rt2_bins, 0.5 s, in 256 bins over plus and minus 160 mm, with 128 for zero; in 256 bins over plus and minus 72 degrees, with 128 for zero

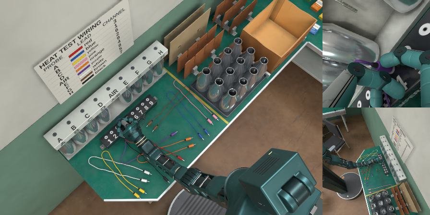R 688 -37 65, 93 -15 -34, -35 -1 -94, 21, tips 0 29 105, 13 8 135, -10 6 135. Base. Camera 190 252 1505, 24 -30 -92, -77 -64 1

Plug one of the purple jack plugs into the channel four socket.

0 129 128 136 128 128 128 241 128 109 144 134 131 135 120 132 135 128 128 128
